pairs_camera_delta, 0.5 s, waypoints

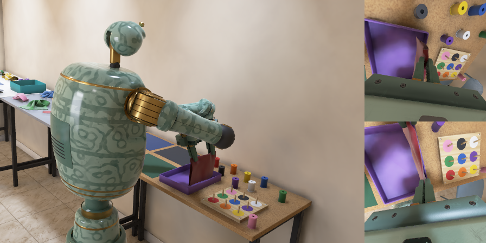R 54 165 1682, 28 93 23, 72 -4 -69, 2. L 137 144 1774, 14 99 8, 72 -5 -69, 8. Base. Camera 754, 8 -96 -28

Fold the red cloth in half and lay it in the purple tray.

R: position x=-1 y=+1 z=+1 rotation rx=+0.2 ry=+0.0 rz=+0.2 grip=+2 | L: position x=+0 y=-1 z=+0 grip=-4 | base forward=+0 left=+0 turn_left=+0.0
